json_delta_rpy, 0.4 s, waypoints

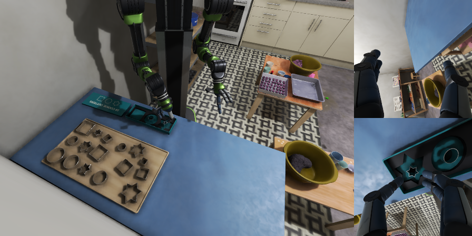R 441 -62 868, 2 -3 -100, -68 -73 1, 39, tips 0 -29 146, 12 27 146, -12 27 147. L 422 274 941, 94 14 -32, -31 -5 -95, 126, tips 0 75 145, 12 -74 147, -12 -74 147. Base. Camera 1058 -22 1612, -64 3 -77, 3 100 1

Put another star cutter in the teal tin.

{"right": {"position": {"x": 24.8, "y": -153.4, "z": 17.9}, "rotation": {"roll": 0.8, "pitch": 0.5, "yaw": -17.5}, "thumb": {"thumb_x": 0.0, "thumb_y": 0.2, "thumb_z": 0.0}, "index": {"index_x": 0.0, "index_y": 0.1, "index_z": -0.1}, "middle": {"middle_x": 0.0, "middle_y": 0.4, "middle_z": 0.1}}, "left": {"position": {"x": -0.1, "y": 0.0, "z": 0.0}}, "base": {"forward": 0.0, "left": 0.1, "turn_left": 0.0}}
